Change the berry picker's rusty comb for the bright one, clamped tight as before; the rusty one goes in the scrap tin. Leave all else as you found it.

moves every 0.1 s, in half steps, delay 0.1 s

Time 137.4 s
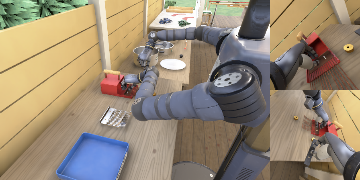C535 R522639512500600500441500419004t515533624i516559626m507545563r490543556l478542551e609579517 L492651471469594514586534462008t515464624i521442625m504441625r488442622l472440610e511611375

Lt500496500i500505500m500505500r500506500l500506500
Lt500496500i500501500m500505500r500506500l500506500
Lt500496500i500499500m500505500
Lt500496498i500505498m500501499r500504500l501504500
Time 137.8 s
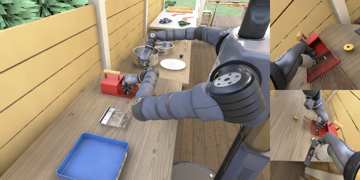C535 R522639512500600500441500419004t515533624i516559626m507545563r490543556l478542551e609579517 L491652471469594514586534462001t515461625i521443626m504446626r487448622l472447610e512611375

Lt502483493i499512496m501504497r500503498
Lt503472486i499518493m501508495r501505497
Lt504468483i499518492m501509495r501506497
L501498499i498518492r501505498
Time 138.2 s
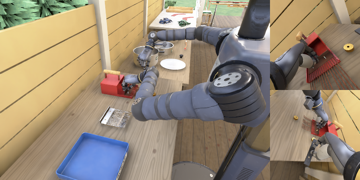C535 R522639512500600500441500419004t515533624i516559626m507545563r490543556l478542551e609579517 L491652471469594514586534462000t516459623i524446625m504447625r487449621l473449610e512612375

L501494499e494490503
L501488501i492518491m500508496e489482503
L500480500t501470484i495519491r501505498e487478505
L501474499e487480502
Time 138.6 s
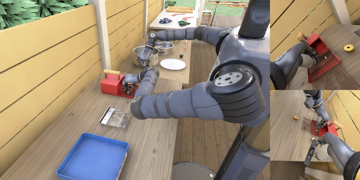C535 R522639512500600500441500419004t515533624i516559626m507545563r490543556l478542551e609578517 L492649471469594514586534462000t518459623i525446625m504448624r487450621l473449610e510608375

L501466496e486482501
L501458493
L504446490e479470499
R500498500 L507448487e474460498
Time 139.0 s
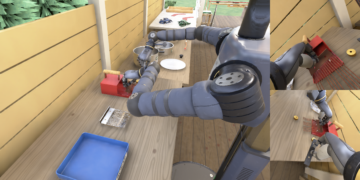C535 R522639512500600500441500419004t515533624i516559626m507545563r490543556l478542551e609578517 L492640469469594514586534462000t517458623i518445625m504449624r488453620l473449610e506604375

L507460490e482472499
L504476493e490486499
L501488496
L501494499t501470484i501520491m501506497r500501500
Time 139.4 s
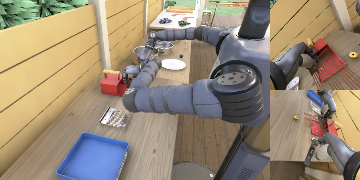C535 R522639512500600500441500419004t515533624i516559626m507545563r490543556l478542551e609578517 L493634468469594514586534462000t517458623i518445625m504449624r488453620l473449610e503599374

hold
hold
L497494486
L492490471
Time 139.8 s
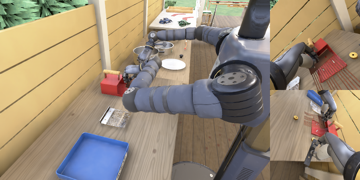C535 R522639512500600500441500419004t515533624i516559626m507545563r490543556l478542551e609578517 L493634467469594514586534462000t517458623i521446625m505448624r488452621l473449610e503599373

L488484451t499470484i498519491
L485478434
L480474422e465492432
L477474416e464488424
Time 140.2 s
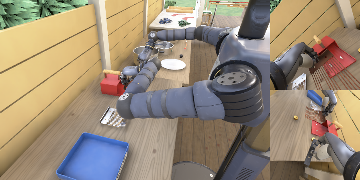C535 R522639512500600500441500419004t515533624i516559626m507545563r490543556l478542551e609578517 L490630453469594514586534462000t517458623i522446625m505448624r488451621l473449610e496599361

L474478413e469490419
L471484411499500499500e474492413
L467488409m500506497r501504498e478490406
L462494408499500499500e485488402
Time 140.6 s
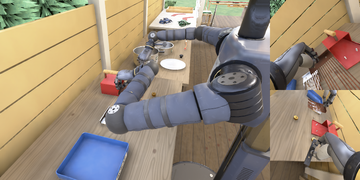C535 R522639512500600500441500419004t515533624i516559626m507545563r490543556l478542551e609579517 L483626434469594514586534461000t517458623i522446625m505448624r488451621l473449610e490597341

L461498407497500497500e492486397
L461500407e499484392
L460500408500500497500e507482392
L460500408500500497500t498470484r500503499e514478390
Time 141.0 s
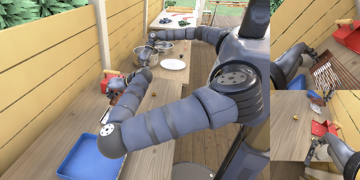C535 R522639512500600500441500419004t515533624i516559626m507545563r490543556l478542551e609578517 L475626413471595513586532461000t517458623i522446625m505448624r488451621l473449610e490594318

L461500407499500499500e520472393
L461500407497500497500e527468394
L460498408r501504498e534466401
L460500408e541464402
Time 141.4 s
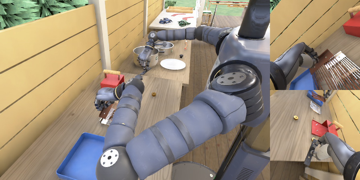C535 R522639512500600500441500419004t515533624i516559626m507545563r490543556l478542551e609578517 L466626392472595512587531460000t517458623i522446625m505448624r487451622l473449610e497587295

L461500407500500497500
L461500407
L461500407499502499500
L460500408499502499500
